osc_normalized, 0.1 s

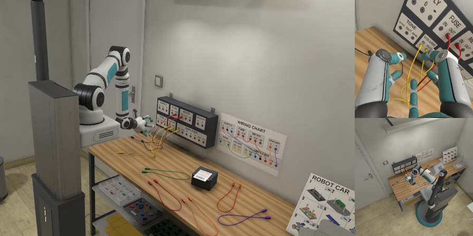R 624 231 961, 93 10 -36, -1 -96 -29, 66, tips 0 -40 147, 39 -13 147, 24 33 147, -24 33 147, -39 -13 147. Base. Camera -544 -1134 1688, 68 65 -34, 71 -70 9

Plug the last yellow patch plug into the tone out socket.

[-0.034, 0.015, 0.009, -0.003, 0.018, 0.142, 0.40, 0.000, 0.002, -0.006, -0.005, 0.001, -0.006, -0.003, -0.003, -0.006, 0.003, -0.003, -0.006, 0.005, 0.001, -0.006, 0.000, 0.000, 0.000]
